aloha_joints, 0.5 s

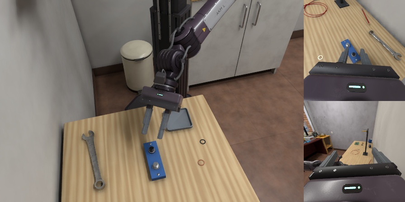R joints 6 30 -27 120 -31 -6 -148, 473 46 428, 48 87 -7, 88 -48 6, 110. L joints -10 26 -19 87 12 -27 -147, 526 303 87, 76 13 -64, 17 -98 1, 36. Torso joints 930. Camera 862 558 647, -56 -41 -72, -54 84 -7
[-0.177, 0.446, -0.324, 1.519, 0.208, -0.471, -2.570, 0.33, 0.106, 0.532, -0.475, 2.097, -0.538, -0.103, -2.576, 1.00, 0.930]

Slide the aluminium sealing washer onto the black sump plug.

[-0.315, 0.510, -0.294, 1.743, 0.241, -0.562, -2.568, 0.33, 0.109, 0.530, -0.475, 2.093, -0.539, -0.103, -2.575, 1.00, 0.930]
